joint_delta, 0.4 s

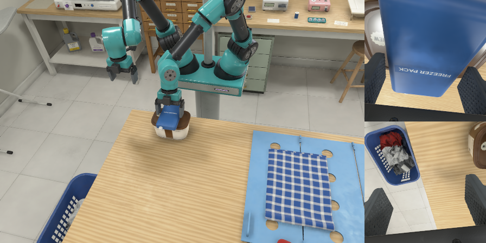R joints -16 22 95 -20 70 25, 586 -225 266, 0 0 -100, 0 100 0, 94. L joints -32 38 106 -40 41 64, 615 -19 130, 26 1 -97, -4 100 0, 94. Camera 1467 363 1015, -65 -25 -71, -29 95 -7

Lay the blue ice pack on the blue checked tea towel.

L506511506483484514500
